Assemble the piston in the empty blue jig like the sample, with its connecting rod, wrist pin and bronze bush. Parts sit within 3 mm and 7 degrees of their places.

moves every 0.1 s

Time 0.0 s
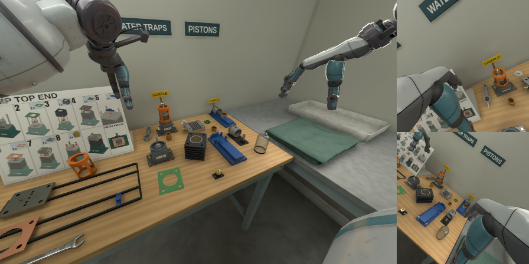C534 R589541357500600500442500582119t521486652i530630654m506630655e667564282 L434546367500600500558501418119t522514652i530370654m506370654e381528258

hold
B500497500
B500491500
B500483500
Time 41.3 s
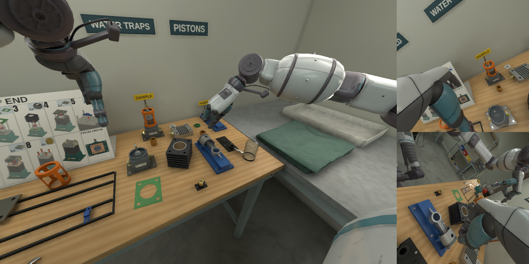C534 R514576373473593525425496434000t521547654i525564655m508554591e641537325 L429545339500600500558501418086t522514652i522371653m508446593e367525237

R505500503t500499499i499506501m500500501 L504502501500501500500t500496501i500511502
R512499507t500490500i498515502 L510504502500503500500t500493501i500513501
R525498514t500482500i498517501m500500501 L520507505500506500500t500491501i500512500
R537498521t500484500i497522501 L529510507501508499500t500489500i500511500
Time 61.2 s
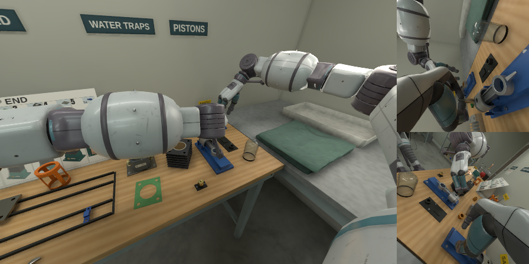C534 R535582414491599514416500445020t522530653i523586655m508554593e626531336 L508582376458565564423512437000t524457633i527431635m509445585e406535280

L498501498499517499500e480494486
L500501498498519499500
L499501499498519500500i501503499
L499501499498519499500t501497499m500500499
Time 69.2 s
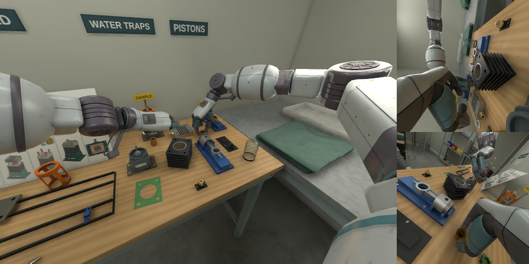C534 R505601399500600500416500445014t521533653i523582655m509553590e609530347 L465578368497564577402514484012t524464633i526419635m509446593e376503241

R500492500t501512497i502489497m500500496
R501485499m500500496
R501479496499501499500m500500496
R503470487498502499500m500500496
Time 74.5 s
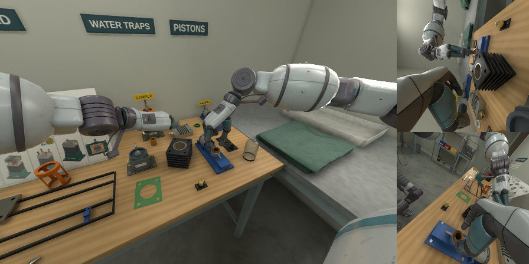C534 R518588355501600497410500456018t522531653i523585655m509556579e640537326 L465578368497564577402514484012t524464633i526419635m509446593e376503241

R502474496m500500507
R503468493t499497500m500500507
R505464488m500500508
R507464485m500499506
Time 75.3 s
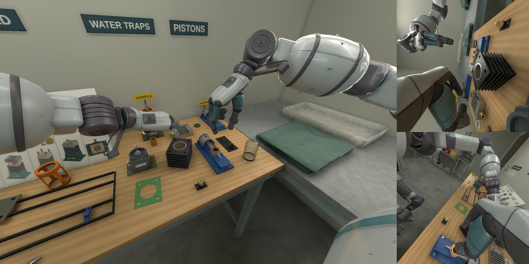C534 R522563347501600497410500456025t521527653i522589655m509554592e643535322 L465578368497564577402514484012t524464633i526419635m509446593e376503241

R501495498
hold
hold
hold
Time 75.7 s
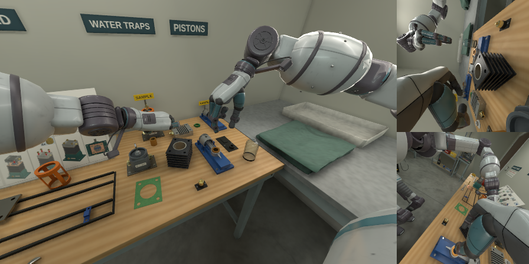C534 R522562346501600497410500456025t521527653i522589655m509554592e644535322 L465578368497564577402514484012t524464633i526419635m509446593e376503241

hold
hold
hold
hold
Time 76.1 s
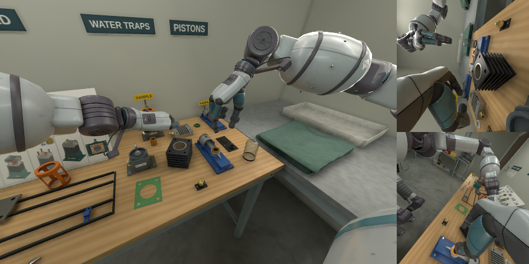C534 R522562346501600497410500456025t521527653i522589655m509554592e644535322 L465578368497564577402514484012t524464633i526419635m509446593e376503241

hold
hold
hold
hold
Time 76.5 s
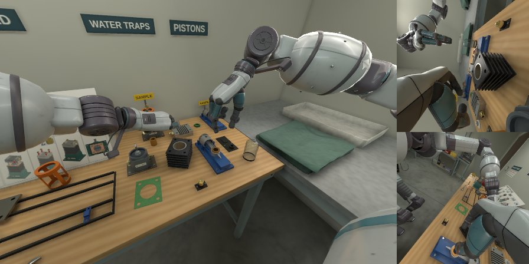C534 R522562346501600497410500456025t521527653i522589655m509554592e644535322 L465578368497564577402514484012t524464633i526419635m509446593e376503241

done
